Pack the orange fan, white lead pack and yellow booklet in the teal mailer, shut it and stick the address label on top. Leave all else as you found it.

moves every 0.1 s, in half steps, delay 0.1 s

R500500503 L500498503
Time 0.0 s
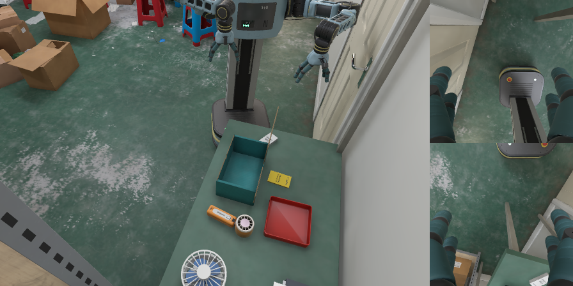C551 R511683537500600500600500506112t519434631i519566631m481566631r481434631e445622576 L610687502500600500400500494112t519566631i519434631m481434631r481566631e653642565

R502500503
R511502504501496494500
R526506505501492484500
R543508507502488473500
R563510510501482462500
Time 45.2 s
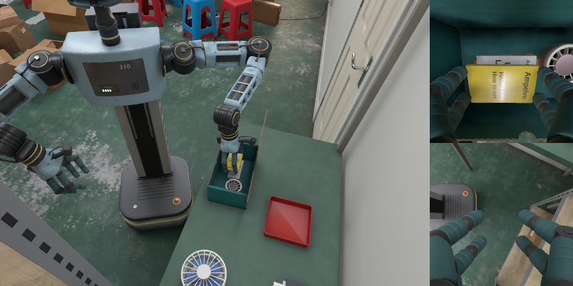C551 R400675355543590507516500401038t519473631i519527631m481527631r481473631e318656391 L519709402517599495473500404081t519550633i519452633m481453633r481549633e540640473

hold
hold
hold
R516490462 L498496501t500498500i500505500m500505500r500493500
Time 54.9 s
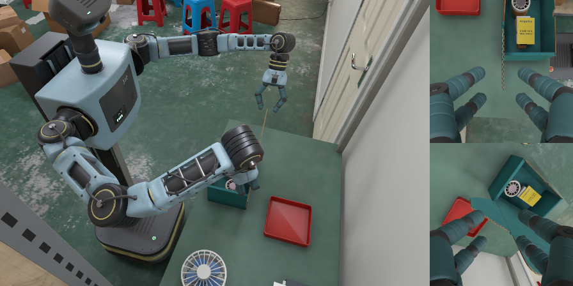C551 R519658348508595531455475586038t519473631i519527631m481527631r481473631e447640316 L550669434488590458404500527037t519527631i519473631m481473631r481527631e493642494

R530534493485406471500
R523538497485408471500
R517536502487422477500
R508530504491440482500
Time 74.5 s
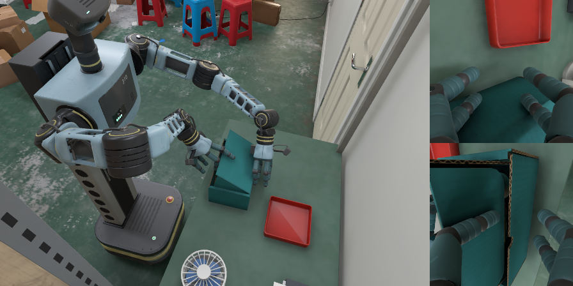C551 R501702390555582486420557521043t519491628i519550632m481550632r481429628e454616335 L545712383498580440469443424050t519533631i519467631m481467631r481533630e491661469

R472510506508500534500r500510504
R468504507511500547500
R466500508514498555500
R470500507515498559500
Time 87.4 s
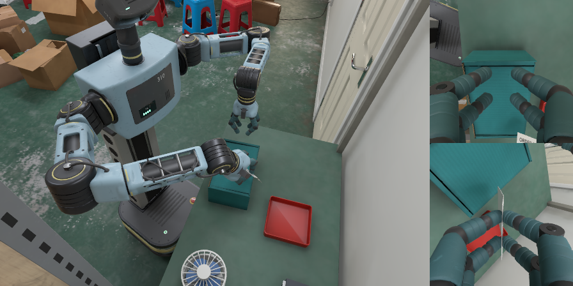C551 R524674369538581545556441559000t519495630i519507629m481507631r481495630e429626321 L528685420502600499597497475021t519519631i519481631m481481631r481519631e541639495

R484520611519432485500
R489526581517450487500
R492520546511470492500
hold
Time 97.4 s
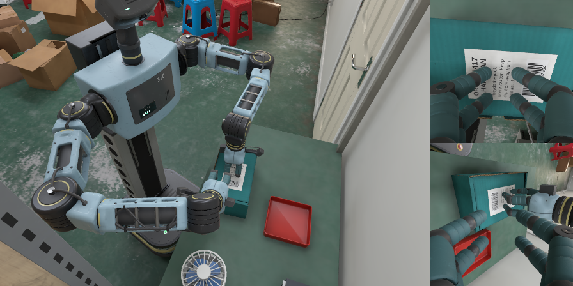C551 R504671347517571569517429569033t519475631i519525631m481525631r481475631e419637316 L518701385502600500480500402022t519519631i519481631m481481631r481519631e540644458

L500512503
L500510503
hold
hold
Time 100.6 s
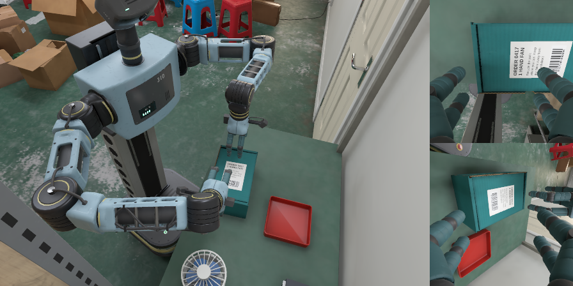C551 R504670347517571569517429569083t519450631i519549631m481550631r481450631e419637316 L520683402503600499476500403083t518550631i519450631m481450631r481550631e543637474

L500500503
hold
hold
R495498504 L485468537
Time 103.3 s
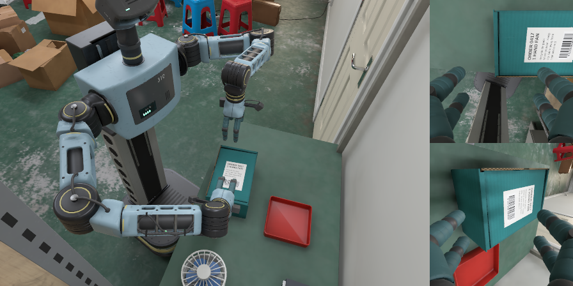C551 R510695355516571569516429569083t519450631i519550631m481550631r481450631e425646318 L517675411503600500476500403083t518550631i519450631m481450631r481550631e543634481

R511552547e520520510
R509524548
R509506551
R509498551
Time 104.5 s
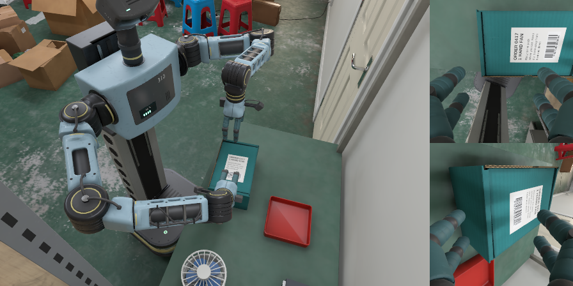C551 R512697364517571568516430569083t519450632i519550631m481550631r481450631e427647319 L517675411502600500476500403083t518550631i519450631m481450631r481550631e543634481

R469392466
R475416474
R485450487
hold
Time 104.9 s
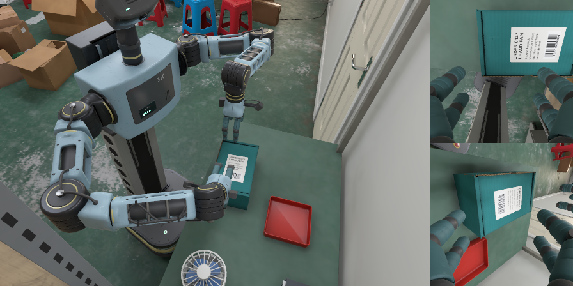C551 R507678356517571568516430569083t519450632i519550631m481550631r481450631e421639317 L517675411503600500476500403083t518550631i519450631m481450631r481550631e543634481

R497494500
hold
hold
hold
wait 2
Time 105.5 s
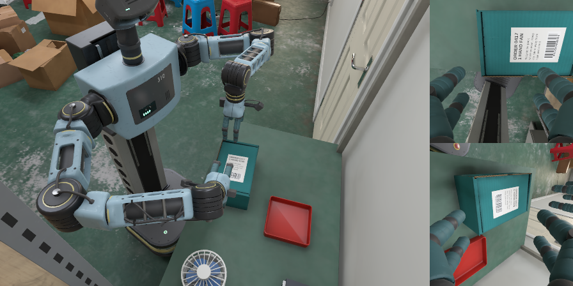C551 R506675355517571568516430569083t519450632i519550631m481550631r481450631e420639316 L517675411503600500476500403083t518550631i519450631m481450631r481550631e543634481

R497498502
hold
hold
hold
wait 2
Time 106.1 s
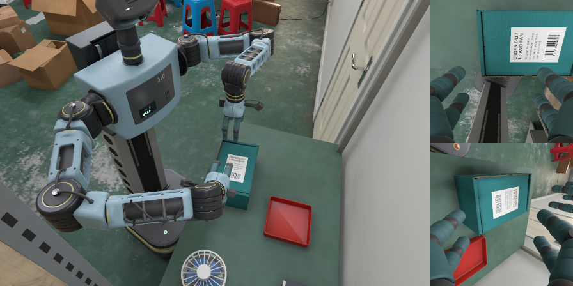C551 R506675355517571568516430569083t519450632i519550631m481550631r481450631e420639316 L517675411503600500476500403083t518550631i519450631m481450631r481550631e543634481

hold
hold
hold
hold
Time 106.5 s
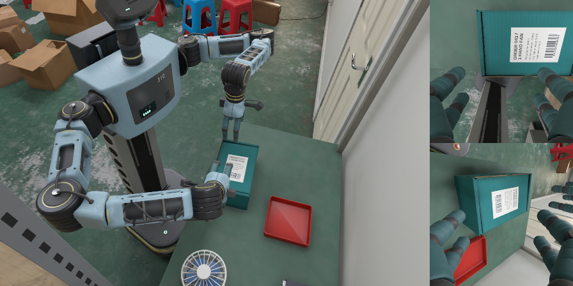C551 R506675355517571568516430569083t519450632i519550631m481550631r481450631e420639316 L517675411503600500476500403083t518550631i519450631m481450631r481550631e543634481

done
